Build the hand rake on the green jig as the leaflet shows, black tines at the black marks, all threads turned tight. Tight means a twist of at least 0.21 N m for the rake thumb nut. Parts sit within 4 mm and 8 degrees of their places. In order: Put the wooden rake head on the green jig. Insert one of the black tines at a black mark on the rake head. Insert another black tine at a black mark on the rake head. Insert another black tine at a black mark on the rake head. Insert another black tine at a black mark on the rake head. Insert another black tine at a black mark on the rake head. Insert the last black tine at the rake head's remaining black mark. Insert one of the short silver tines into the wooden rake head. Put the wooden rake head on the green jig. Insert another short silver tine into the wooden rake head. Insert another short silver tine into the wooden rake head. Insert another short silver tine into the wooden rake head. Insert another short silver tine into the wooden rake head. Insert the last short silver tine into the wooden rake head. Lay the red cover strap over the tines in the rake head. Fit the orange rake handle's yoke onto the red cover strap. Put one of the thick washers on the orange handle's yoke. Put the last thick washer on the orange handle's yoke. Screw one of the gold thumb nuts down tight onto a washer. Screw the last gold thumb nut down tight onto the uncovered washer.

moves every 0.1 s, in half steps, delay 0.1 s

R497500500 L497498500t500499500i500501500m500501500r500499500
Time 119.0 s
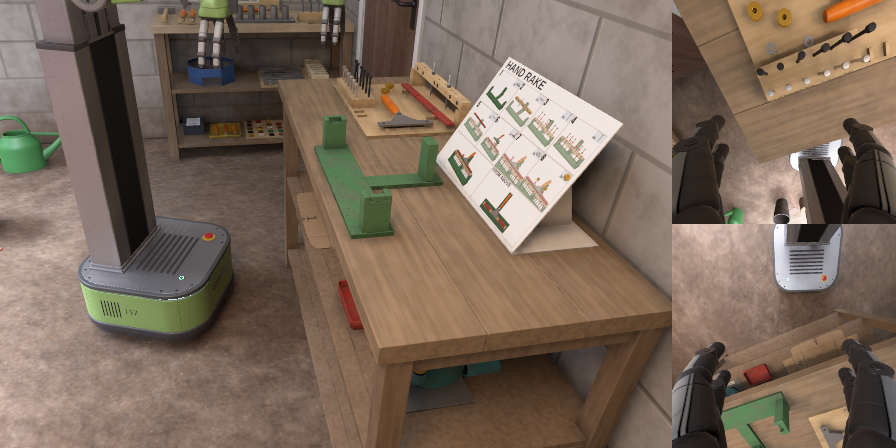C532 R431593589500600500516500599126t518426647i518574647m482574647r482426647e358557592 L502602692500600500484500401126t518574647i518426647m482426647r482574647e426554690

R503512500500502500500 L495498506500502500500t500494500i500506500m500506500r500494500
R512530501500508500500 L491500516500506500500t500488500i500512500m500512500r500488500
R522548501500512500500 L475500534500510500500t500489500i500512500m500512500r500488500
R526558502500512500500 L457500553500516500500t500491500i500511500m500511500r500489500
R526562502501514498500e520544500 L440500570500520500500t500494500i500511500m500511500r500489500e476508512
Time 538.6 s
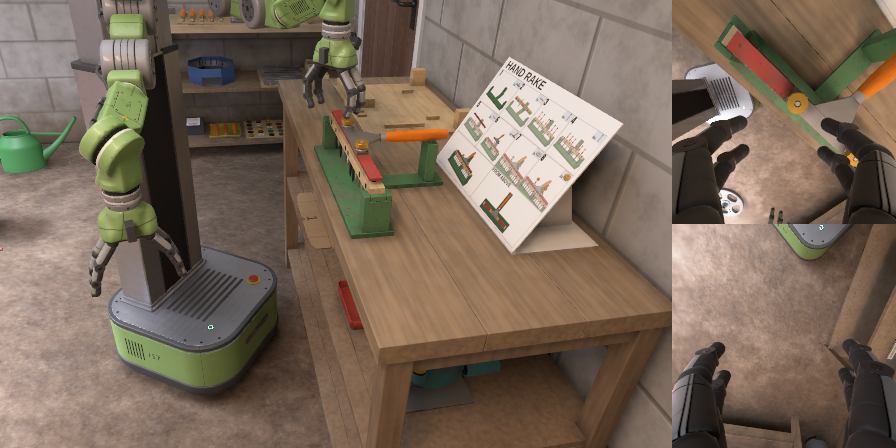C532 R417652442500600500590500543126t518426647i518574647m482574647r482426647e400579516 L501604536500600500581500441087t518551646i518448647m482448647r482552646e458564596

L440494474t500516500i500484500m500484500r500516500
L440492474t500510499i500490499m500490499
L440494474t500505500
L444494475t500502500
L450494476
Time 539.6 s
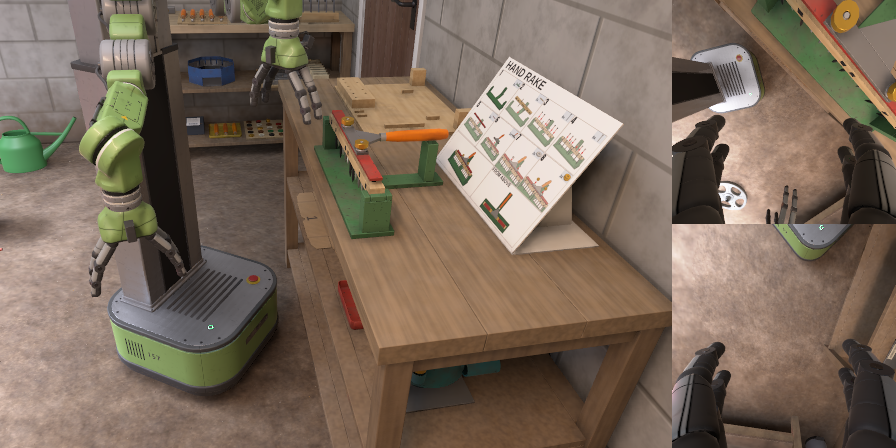C532 R417652442500600500590500543126t518426647i518574647m482574647r482426647e400579516 L477601524500600501581500441126t518574647i518426646m482426646r482574647e449561592

hold
hold
hold
hold
hold
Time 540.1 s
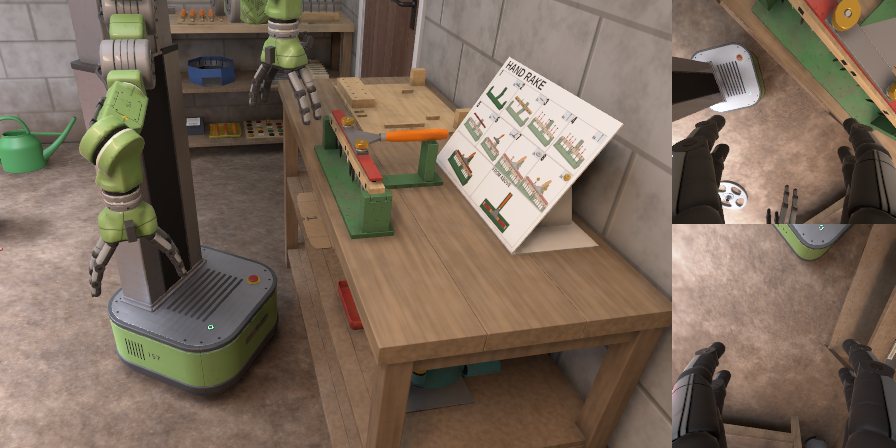C532 R417652442500600500590500543126t518426647i518574647m482574647r482426647e400579516 L477601524500600500581500441126t518574647i518426646m482426646r482574647e449561592

hold
hold
hold
hold
hold
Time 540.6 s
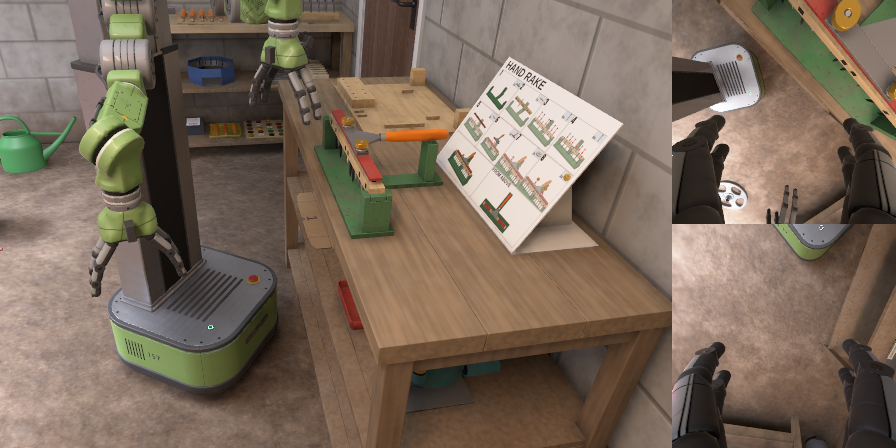C532 R417652442500600500590500543126t518426647i518574647m482574647r482426647e400579516 L477601524500600500581500441126t518574647i518426646m482426646r482574647e449561592

done
